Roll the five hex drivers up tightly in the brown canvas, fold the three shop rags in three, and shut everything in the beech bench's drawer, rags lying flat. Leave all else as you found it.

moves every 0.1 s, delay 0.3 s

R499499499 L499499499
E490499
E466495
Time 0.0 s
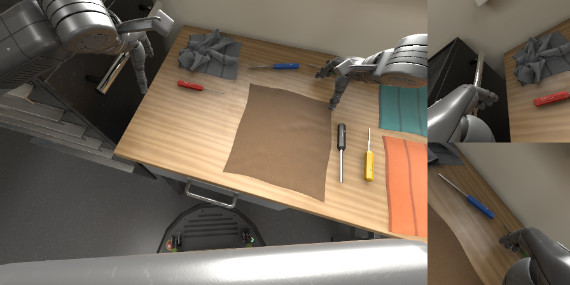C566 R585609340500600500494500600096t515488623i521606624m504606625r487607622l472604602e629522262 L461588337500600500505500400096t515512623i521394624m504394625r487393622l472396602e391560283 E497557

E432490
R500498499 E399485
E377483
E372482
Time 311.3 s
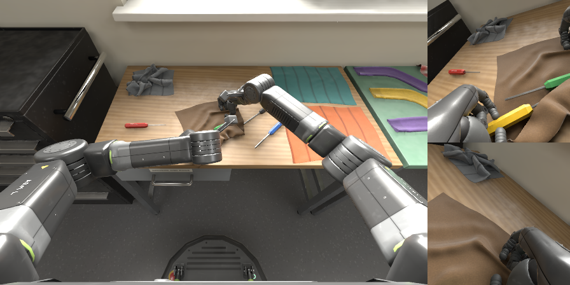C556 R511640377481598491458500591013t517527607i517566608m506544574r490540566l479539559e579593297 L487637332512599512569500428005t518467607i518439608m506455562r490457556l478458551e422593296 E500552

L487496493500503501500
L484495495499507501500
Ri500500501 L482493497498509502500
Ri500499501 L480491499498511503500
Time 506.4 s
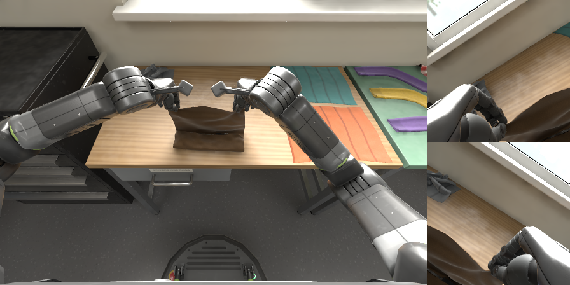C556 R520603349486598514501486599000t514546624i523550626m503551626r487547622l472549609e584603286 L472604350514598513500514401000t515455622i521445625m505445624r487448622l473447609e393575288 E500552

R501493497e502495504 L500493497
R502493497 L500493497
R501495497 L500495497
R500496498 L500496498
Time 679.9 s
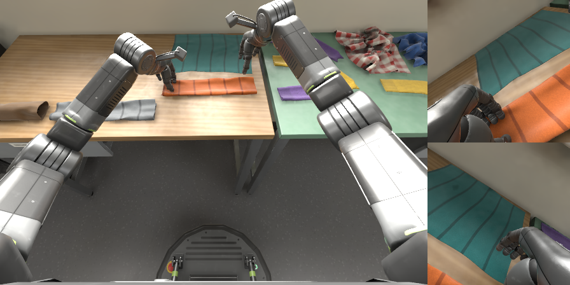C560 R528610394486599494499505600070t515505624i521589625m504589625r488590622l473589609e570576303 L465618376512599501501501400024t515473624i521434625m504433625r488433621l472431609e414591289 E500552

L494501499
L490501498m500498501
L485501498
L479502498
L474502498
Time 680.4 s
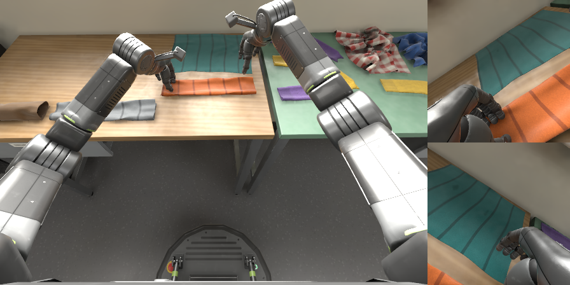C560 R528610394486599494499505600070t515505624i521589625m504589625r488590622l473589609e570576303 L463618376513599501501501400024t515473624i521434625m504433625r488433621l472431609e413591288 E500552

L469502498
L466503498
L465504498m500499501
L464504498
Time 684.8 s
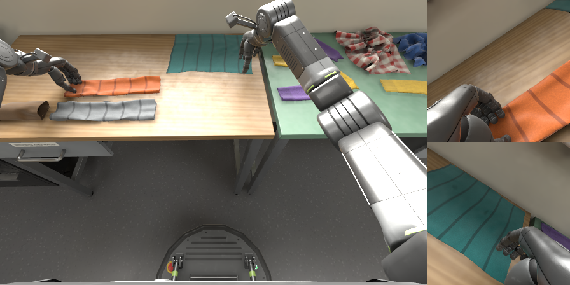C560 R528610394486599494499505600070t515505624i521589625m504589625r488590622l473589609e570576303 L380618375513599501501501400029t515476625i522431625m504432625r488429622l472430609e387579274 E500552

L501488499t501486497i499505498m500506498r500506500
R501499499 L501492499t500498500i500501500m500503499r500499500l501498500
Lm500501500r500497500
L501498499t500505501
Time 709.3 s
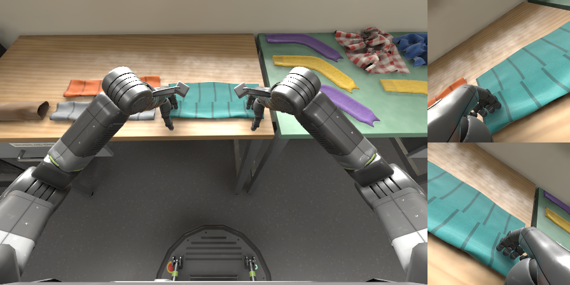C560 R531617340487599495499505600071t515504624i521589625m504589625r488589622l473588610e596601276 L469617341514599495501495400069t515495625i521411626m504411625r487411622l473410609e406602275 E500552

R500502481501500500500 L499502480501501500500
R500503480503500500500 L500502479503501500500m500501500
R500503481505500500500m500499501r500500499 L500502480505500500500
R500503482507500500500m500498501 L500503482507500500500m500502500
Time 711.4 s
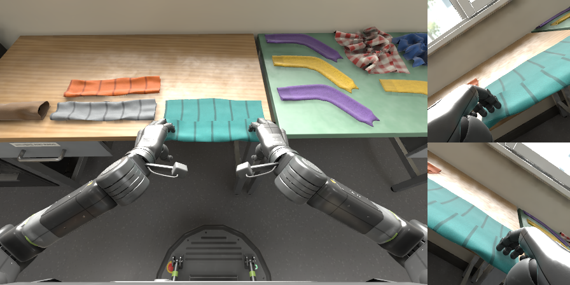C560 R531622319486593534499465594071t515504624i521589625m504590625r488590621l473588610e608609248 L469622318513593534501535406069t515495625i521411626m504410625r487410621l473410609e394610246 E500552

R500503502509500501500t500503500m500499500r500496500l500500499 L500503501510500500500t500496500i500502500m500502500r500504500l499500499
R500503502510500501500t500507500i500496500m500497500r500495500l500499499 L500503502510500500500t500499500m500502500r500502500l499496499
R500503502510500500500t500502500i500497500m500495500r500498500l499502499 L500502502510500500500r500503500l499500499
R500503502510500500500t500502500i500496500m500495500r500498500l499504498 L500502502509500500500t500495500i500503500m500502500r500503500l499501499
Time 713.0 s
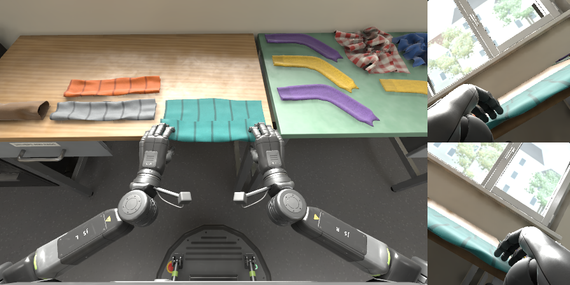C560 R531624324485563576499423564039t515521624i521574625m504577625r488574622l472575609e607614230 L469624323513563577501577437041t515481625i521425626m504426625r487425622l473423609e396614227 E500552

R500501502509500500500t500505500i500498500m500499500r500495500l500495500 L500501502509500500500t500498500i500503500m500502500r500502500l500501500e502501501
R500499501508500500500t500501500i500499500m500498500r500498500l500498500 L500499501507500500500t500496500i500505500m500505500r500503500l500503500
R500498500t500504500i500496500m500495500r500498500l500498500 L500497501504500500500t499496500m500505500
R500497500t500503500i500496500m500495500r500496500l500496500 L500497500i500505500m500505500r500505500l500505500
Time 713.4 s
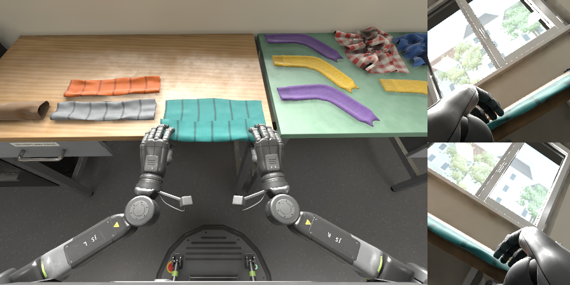C560 R531624325484553584500415553035t515522624i521572625m504573625r488571622l472573609e605615228 L469624324513552584500585447036t515479624i521428626m504427625r487429622l473427609e398615226 E500552

R500496500i500496500m500495500 L500496499t500496500m500505500l500504500
R500496499t499503500i500496500m500495500r500495500l500495500 L500497499t500496500i501505500m500505500r500505500l500505500
R500497499t499503500i500496500m500495500 L500497499t500496500m500504500
R500497499t500504500i500496500m500495500r500495500l500496500 L500497499t500496500i500505500m500505500r500504500l500505500
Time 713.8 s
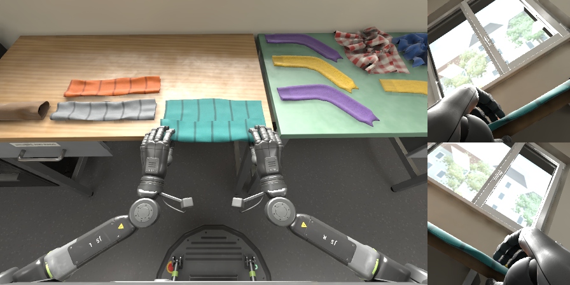C560 R531623325484547587499412547027t516526624i521568625m504568625r488566622l472568609e605615228 L469623324513546588500588453025t515474624i520434626m504433625r487434622l472431609e398615226 E500552

R500497499t500504500i500496500m500496500 L499497499t500496500r500503500l500503500
R500497499t500504500i500496500m500495500r500495500l500496500 L500497499t500496500i500504500m500505500r500505500l500504500
R500497499t500504500i500496500 L500497499t500495500l500503500
R501497499t500504500i500496500m500495500r500494500l500494500 L500497499t500495500i500506500m500505500r500505500l500505500
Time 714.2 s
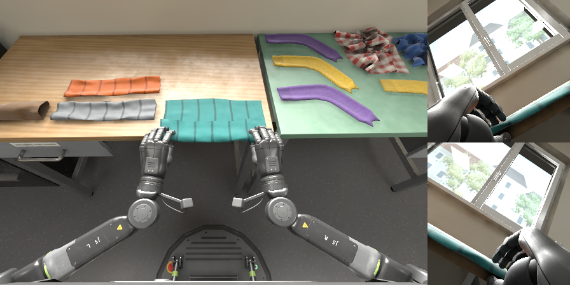C560 R531622324484547587499412547017t515530624i521563625m504561625r488561622l472563609e605615228 L469622323513547588500588453014t515469624i521440626m504439625r487439622l472437609e397614226 E500552

R501497499t500504500i500496500m500495500r500494500l501494500 L500497499t500495500i500506500m500505500r500505500l500505500
Rt500504500i500496500m500495500r500494499l501494500 Lt500495500i500507499m500505500r500505500l500505500
R500499500t500504500i500495500m500495500r500494499l500494500 L500499500t500495500i500507499m500505500r500506500l500505500
Rt500504500i500495500m500494499r500494500l500495500 Lt500493499i500506498m500506499r500506500l500505500
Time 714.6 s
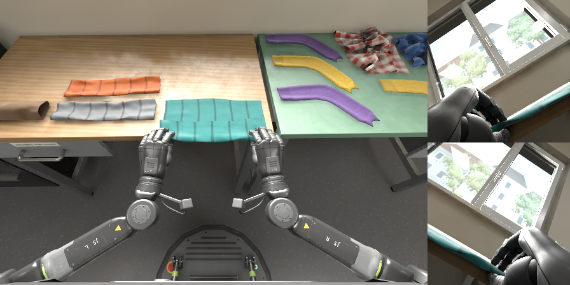C560 R531621324484547587500412547008t515535624i521558625m504557625r488556622l472559609e605615228 L469621323513547588500588453005t515464624i521443626m504444625r487443622l472441609e397614226 E500552

Rt500505500i500495500m500493499l500496500 Lm500507499l501505500
Rt500506500i500494499m501497499 Lt501489496i499505498m500504497
Rt500508499i500494498 Lt501482494i498509497m500506496
Rt501509497m501494497 L500501501t502477492i498511496m500507496
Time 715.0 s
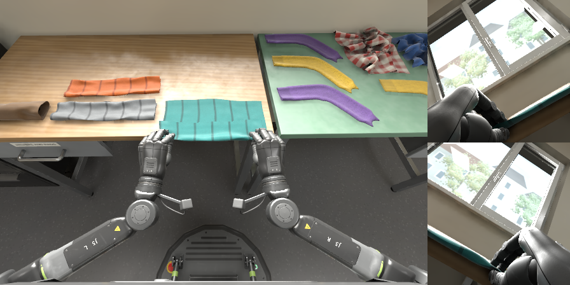C560 R531620323485546587499412547000t515538625i521553626m503553627r487550623l472550610e606615228 L469620323513546588500588453000t515463626i522449626m504447627r487450623l472449609e397614226 E500552

Rt501515495i499491497m500492497r501496498
Rt502521492i498488496m500490496
R500499502496500500500i498487495 L500498502496500500500i499512495
R500493505490501500500t502522491r501496498e503498507 L500493505490499500500
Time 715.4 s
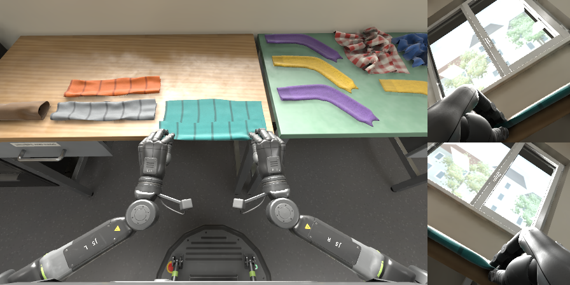C560 R531620323485546587499412547000t515538626i522553626m504553627r487549623l472549609e606615228 L469620323513546588500588453000t514461625i521448626m503448626r487450623l473451609e397614226 E500552

R501489507485501500500m502491495 L500488507486499500500
R501486508484500500500m502491496 L500486508484500499500
R500486508484500500500 L500486509484500499500t503479492
R500486509484500500500 L501486510484500500500
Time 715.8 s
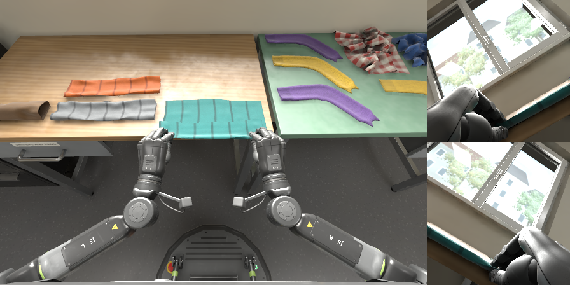C560 R531619324485554583500416555000t514538625i520552626m503551627r488546622l472549609e607614230 L469618324512554583501584446000t514460625i520447626m503449626r487452622l473451609e397614228 E500552

R500487511484500500500 L501487511484500500500
R500487512484500500500 L500487512484501500500e499493537
R500488513484500500500 L500488514484501500500e501492539
R500489514484499500500 L500489515484500500500e505492538
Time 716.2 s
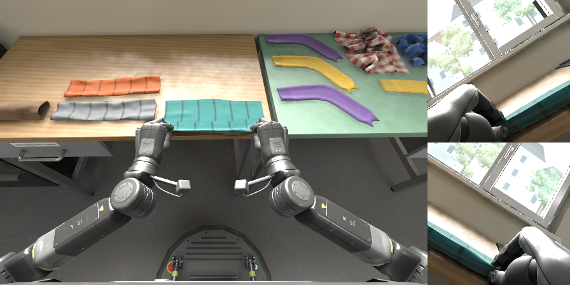C560 R532614327485572568500431572000t514537625i520552626m504550627r488545621l472549609e607612241 L469613327513571569501569428000t514460625i520447626m503450626r487453622l473451609e397613238 E500552

R500490516484499500500 L501490516484500500500e508491537
R500491516484500500500 L501491517484500500500e509490537
R500492517485500500500 L500493518484500500500
R500494517485500500500 L500494519484500500500
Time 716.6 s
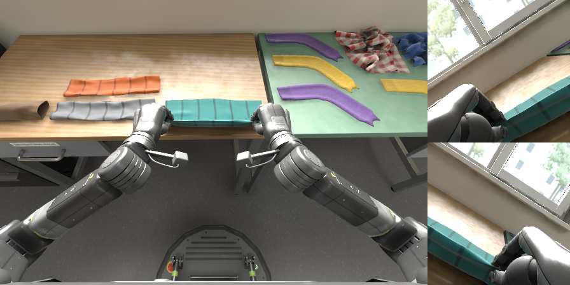C560 R532610331485584552499447585000t514537625i520552626m504550627r488545621l472549609e606610251 L469610331513584553501553415000t514460625i520447626m503450626r487453622l473451609e397610250 E500552

R501495518484500500500 L500495519484500499500
R501497518484500500500 L500497518485500499500
R500499517485500500500 L500499517485500500500
R500501516485500499500 L500501518485500500500
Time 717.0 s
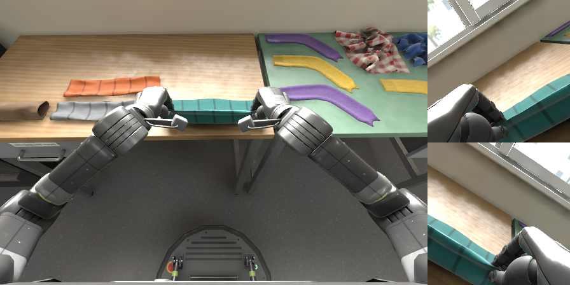C560 R532608339485594529499470596000t514537625i520552626m504550627r488545621l472549609e601604268 L470607339513595529501529404000t514460625i520447626m503450626r487453622l473451609e403605268 E500552

R500502516485500500500e489486523 L500502517485500500500
R501503516485500500500 L500504516485500500500
R501505515484500500500 L501504515485500500500
R500506513485500500500 L500506514485500500500
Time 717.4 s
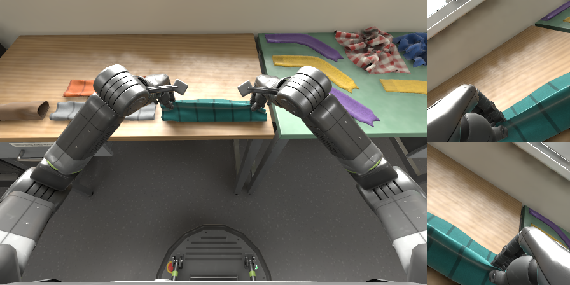C560 R532608345486599507499493600000t514538625i520552626m504550627r488545621l472549609e595600278 L470608346514599507501507400000t514460625i520447626m503450626r487453622l473451609e409601278 E500552

R500506512485500500500 L500507513485500500500
R501507511485500499500 L500508512485500500500
R501508510485500499500 L500508510485500500500
R500509508485500500500 L500508509485500500500
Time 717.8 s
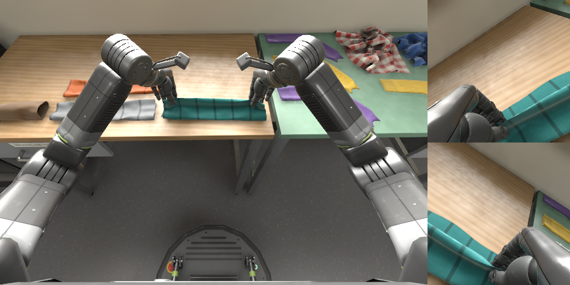C560 R532611351485598484499516599000t514538625i520552626m504550627r488545621l472549609e589595286 L470611351514598484501484401000t514460625i520447626m503450625r487453622l473451609e415596286 E500552

R500509507485500500500 L500509508485500500500
R501509506485500500500 L501509506485500500500
R501507504489500500500 L501507504488500500500
R500503501495500500500
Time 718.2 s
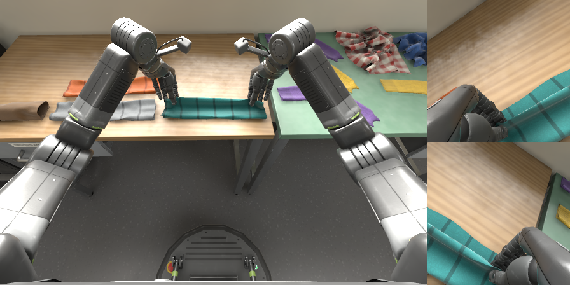C560 R532615354486591462499539592000t514538625i520552626m504550627r488545621l472549609e583590292 L470614355514592462500462408000t514460625i520447626m503450625r487453622l473451609e422591292 E500552

hold
hold
hold
R500498500
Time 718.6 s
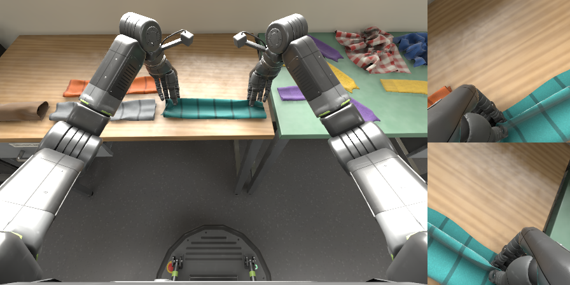C560 R532617355486585450498551586000t514538625i520552626m504550627r488545621l472549609e579588294 L470617356514585450500449414000t514460625i520447626m503450625r487453622l473451609e426589295 E500552

Rt502519493i500490496m500494496r500501500l500501500 L500498500t502483494i500511496m501504498r500499500l500499500
R499497500502500500500t501508497i501498499m500502498r499508500l499508501 L501497500502500500500t501494497i501502498m501497499r500493500l499493500
R499497500504500500500t501505499i501500499l499505500 L501496500504500500500t501498499i500501499m501498500r500494500
R501497500509500500500t500497499i501506499m500507499r500510501l500508500 L499497501509500500500t500506499i500493500m500492500r500493500l500490500
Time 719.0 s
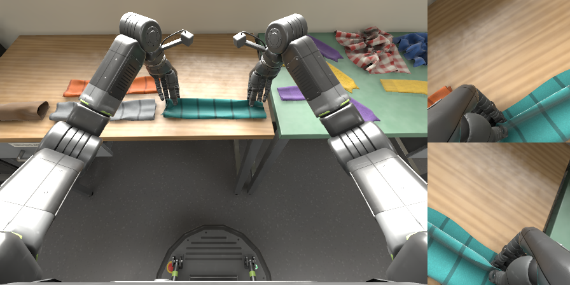C560 R532617355486585450499550586000t514538625i520552626m504550627r488545621l472549609e579588295 L470617356514586450500450413000t514460625i520447626m503450625r487453622l473451609e426589295 E500552

R502497501513500500500t500499499i500503499m500503499r500504501l501503499 L497498503513500500500t500503500i500498499m500496500r500497500l500497500
R502497503515500500500t500493499i500508499m500507499r500507500l500505499 L497498505515500500500t500508500i500493499m500493500r500493500l500494500
R502497505515500500500t500497500i500503500m500503500r500504500l501504500 L497498506516500500500t500503500i500498500m500498500r500496500l500497500
R504499506515500500500t500493500i500507500m500507500r500508500l500508500 L497499506516500500500t500507500i500493500m500493500r500492500l500493500
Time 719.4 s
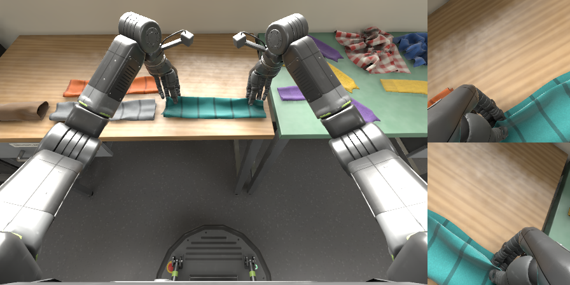C560 R532616356486590458499542591003t515538624i521556625m504556625r488555621l472557610e582590292 L470616357514590459500458409003t515462624i521443626m504444625r487445622l472442609e423591292 E500552

R504500505516500501500t500496501i500503501m500504501r500505500 L497500505515500500500t500502500i500498500m500497500r500497500l500497500
R504500504516500501500t500492500i500507500m500508500r500508500l500509500 L498500504515500500500t500507500i500493500m500493500r500493500l500493500e487508488
R504500503515500500500i500505500 L498500503515500500500t500506500m500494500r500494500l500494500
R504500502515500500500 L497500502515500500500
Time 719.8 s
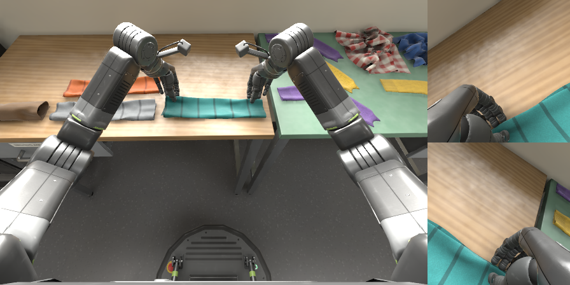C560 R533616359486596476499524597013t515533624i521561625m504561625r488561622l472562609e586593289 L469616361514596477500477403012t515467624i521439625m504440625r487439622l472437609e419594289 E500552

R503500501513500500500 L497500502513500500500m500498500
R504499502508500501500 L497499502508500500500
R504499504 L497499503
R505499505 L497499504
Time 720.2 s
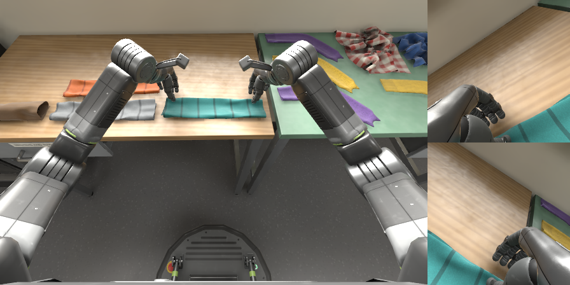C560 R535617362486599501498499600028t515526624i521568625m504568625r488568622l472571609e592599281 L468617364514599501500501400027t514474624i521432625m504432625r487432622l472430609e413599282 E500552

R504499504 L497499504
R504499504 L497499504
R505498503 L497498504
R504494503 L497494503
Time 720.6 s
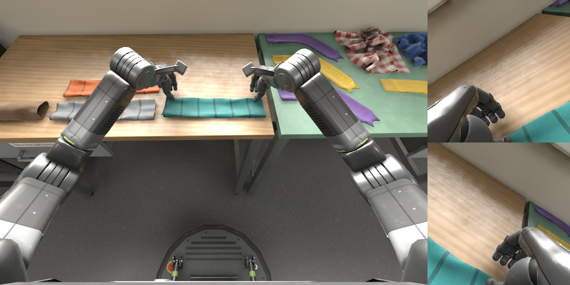C560 R536617364485599506498494600028t515525624i521568625m504569625r488569622l472571609e593599281 L467617365514599506500506400027t514474624i521432625m504432625r487431622l472430609e412599282 E500552

R503489501 L497489501
R497483496 L502483496
R493481492 L507481493
R493486494 L507486493
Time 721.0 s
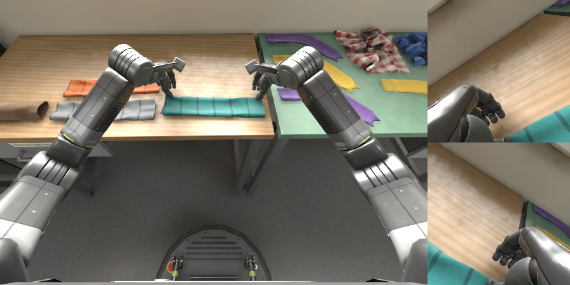C560 R538615366485599506498494600028t515525624i521568625m504569625r488569622l472571609e593597281 L465615367514599506500506400027t515474624i521432625m504432625r487431622l472430609e412598283 E500552

hold
R500499499
L500499500
hold
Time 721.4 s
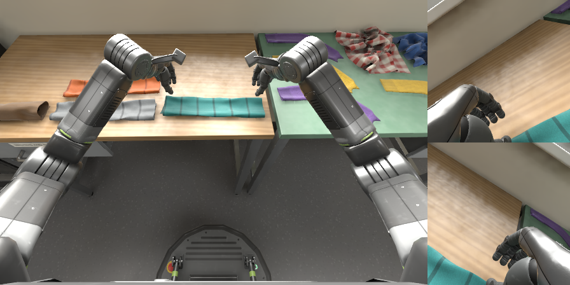C560 R536610364485599506498494600028t515525624i521568625m504569625r488569622l472571609e593596283 L467610366514599506500506400027t515474624i521432625m504432625r487431622l472430609e413597284 E500552

B498503500
B493509500
B488515500
B484521501
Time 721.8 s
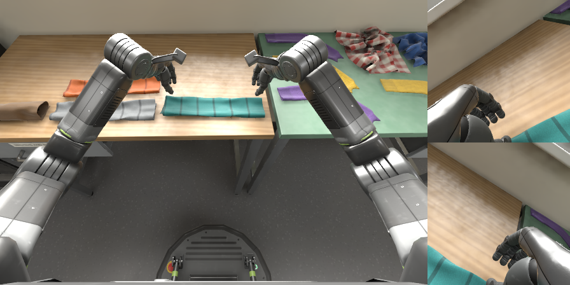C560 R536610364485599506498494600028t515525624i521568625m504569625r488569622l472571609e592596283 L467610366514599506500506400027t515474624i521432625m504432625r487431622l472430609e412596284 E500552

B480527501
B475533501
B471537501
B467542502
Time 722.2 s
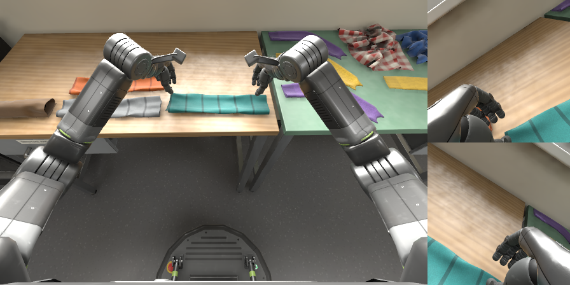C560 R536610363485599506498494600028t515525624i521568625m504569625r488569622l472571609e592596283 L467609365513599506500506400027t515474624i521432625m504432625r487431622l472430609e412596284 E500552

B464546502
B462549501
B460553501
B458556502
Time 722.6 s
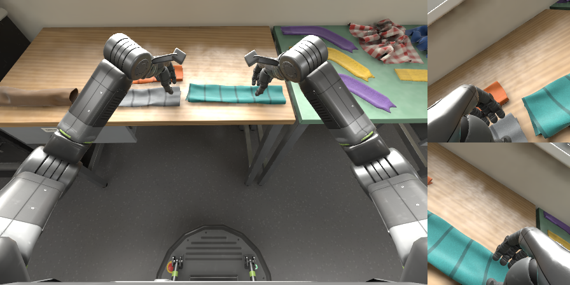C560 R536610363485599505498494600028t515525624i521568625m504569625r488569622l472571609e590596281 L467610365513599506500506400027t515474624i521432625m504432625r487431622l472430609e410596282 E500552

B456557502
B456557502
B455558502
B456557502
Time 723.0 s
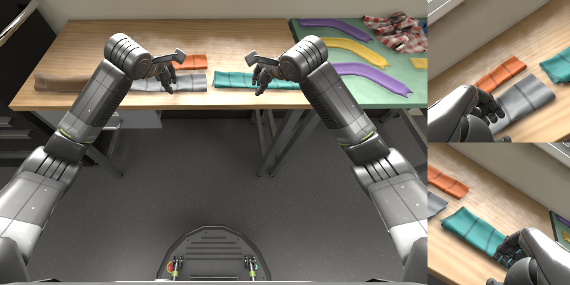C560 R537610364485599505498494600028t515525624i521568625m504569625r488569622l472571609e590596280 L467610365513599506500506400027t515474624i521432625m504432625r487431622l472430609e410596282 E500552

B457556501
B459554501
B460551502
B463548502
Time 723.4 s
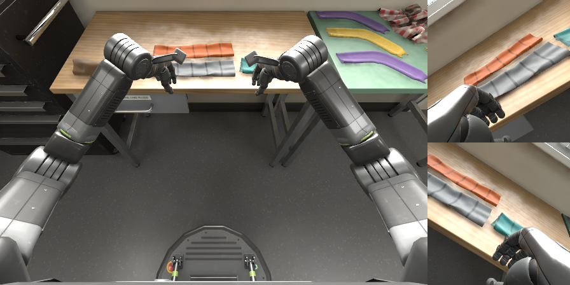C560 R537610364485599506498494600028t515525624i521568625m504569625r488569622l472571609e593596283 L467610366514599506500506400027t515474624i521432625m504432625r487431622l472430609e413596284 E500552

B466545501
B469540501
B472535501
B476530501
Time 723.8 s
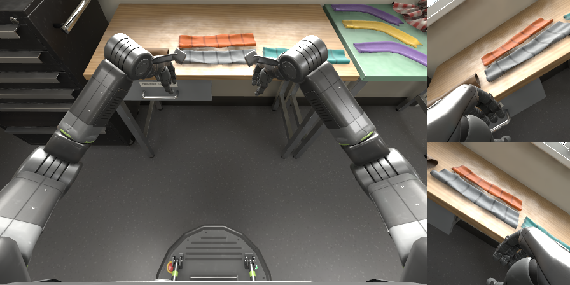C560 R537609364485599506498494600028t515525624i521568625m504569625r488569622l472571609e591596282 L467610366514599506500506400027t515474624i521432625m504432625r487431622l472430609e411596283 E500552

B481525501
B486519501
B490513500
R501500500500500500500 B495507500
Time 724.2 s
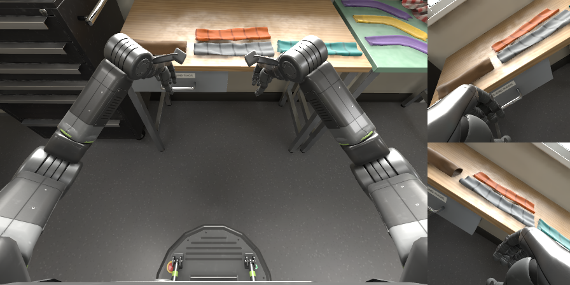C560 R537609364485599506498494600028t515525624i521568625m504569625r488569622l472571609e592596283 L467610366514599506500506400027t515474624i521432625m504432625r487431622l472430609e412596284 E500552

hold
hold
R501499499
hold
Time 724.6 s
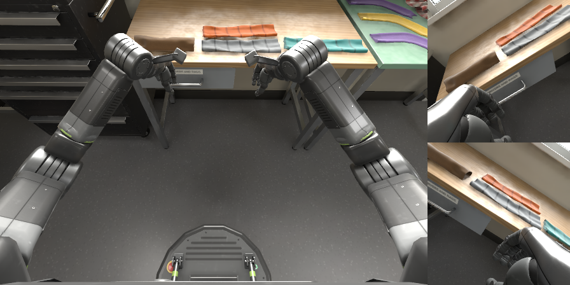C560 R537610364485599506498494600028t515525624i521568625m504569625r488569622l472571609e593596283 L468610366514599506500506400027t515474624i521432625m504432625r487431622l472430609e414596285 E500552

hold
hold
hold
hold
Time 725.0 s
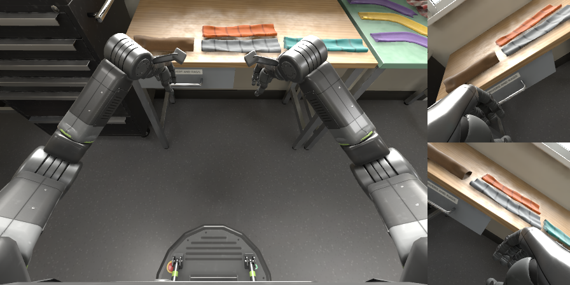C560 R536610364485599506498494600028t515525624i521568625m504569625r488569622l472571609e593596283 L467610366514599506500506400027t515474624i521432625m504432625r487431622l472430609e413596284 E500552

L501500501502500500500t500504500i500496500m500496500r500496500l500496500
L501502504504500501500
L502505507507500502500
L502508511510500502500
L503511515513500502500
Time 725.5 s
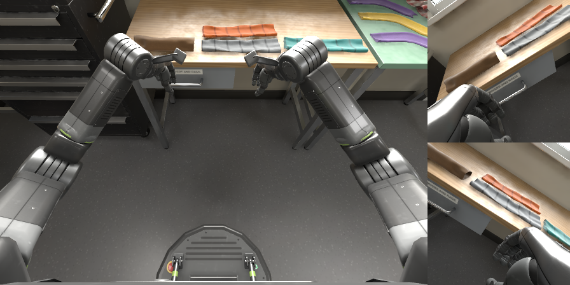C560 R537610364485599506498494600028t515525624i521568625m504569625r488569622l472571609e593596283 L467610366513599508500508400031t515476624i521430625m504429625r487429622l472427609e413597284 E500552

L504512518516499503500
L504513518517499503500
L504513518516499503500
L503513519516499503500
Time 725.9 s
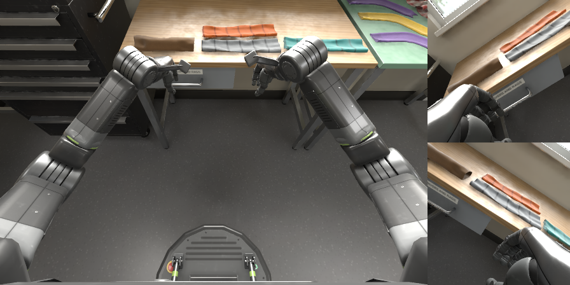C560 R537610364485599506498494600028t515525624i521568625m504569625r488569622l472571609e593596283 L468614373510597523500523403035t514478624i521428625m504428625r487427622l472426609e414601281 E500552

L504513518516499503500
L504514518516498503500
L504515517515498502500
L503515516513499502500
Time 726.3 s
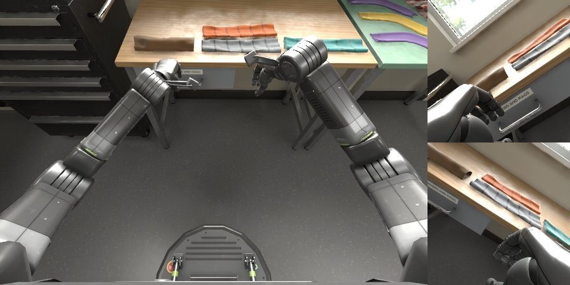C560 R537610364485599506498494600028t515525624i521568625m504569625r488569622l472571609e593596283 L470619381506590542500542409035t514478624i521428625m504428625r487427622l472426609e417605279 E500552

L502516515510499502500
L501517513
L500517512502500500500
L500515510
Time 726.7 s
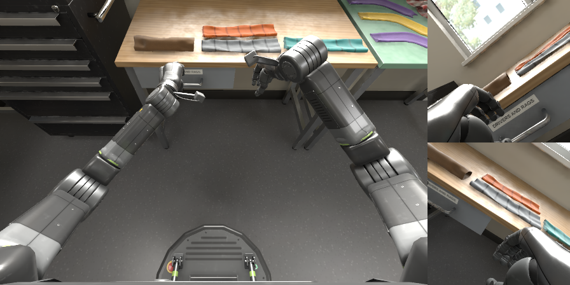C560 R537610364485599506498494600028t515525624i521568625m504569625r488569622l472571609e593596283 L471626390501579562499562421035t514478624i521428625m504428625r487427622l472426609e426611276 E500552

L500513508501500500500e509498505
L500509505
L500505503
L500502501
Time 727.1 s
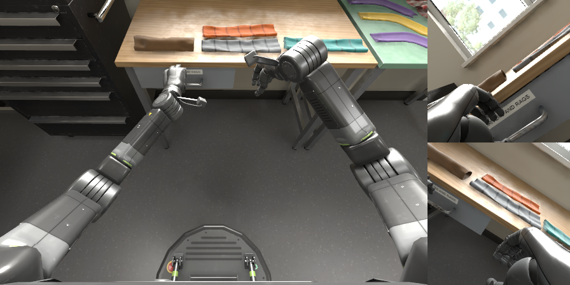C560 R536610364485599506498494600028t515525624i521568625m504569625r488569622l472571609e593596283 L471633395501577564499564423035t514478624i521428625m504428625r487427622l472426609e431612277 E500552

hold
hold
hold
L499499500t501495500i500505500m500505500r500505500l501504500
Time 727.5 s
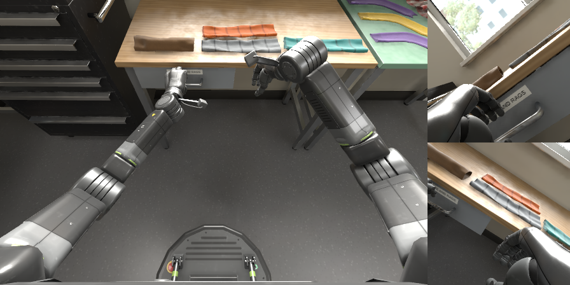C560 R536610364485599506498494600028t515525624i521568625m504569625r488569622l472571609e593596283 L472636397501577564499564423035t514478624i521428625m504428625r487427622l472426609e433611278 E500552

L499500501
L499501501i500501500m500501500
L500502502t501489498i500505499m500502500
L500503503t499500500i500501500m500501500
L500503503t499502500
L499503503
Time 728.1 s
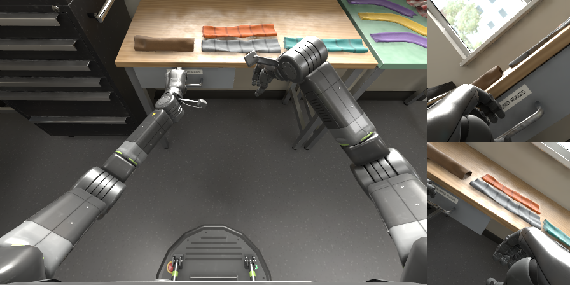C560 R537610364485599506498494600028t515525624i521568625m504569625r488569622l472571609e593596283 L471637397501577564499564423027t515473624i521432625m504431625r487432622l473430609e433611278 E500552

L499503503i500499500
L500503503
L500503503
L500503503
